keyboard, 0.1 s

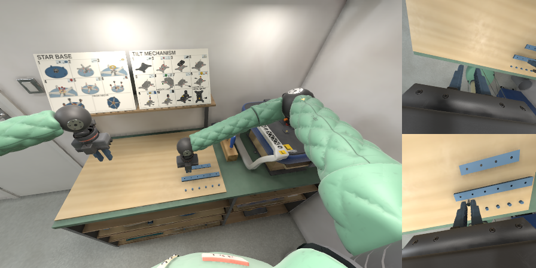R -69 688 420, 0 100 0, 99 0 16, 10. L -411 473 350, 0 100 0, 99 0 16, 26. Base. Head -6 43. Camera 1532, 0 69 73, 100 0 0

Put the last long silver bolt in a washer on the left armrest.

R> d20 r16 w7 x9 L> d1
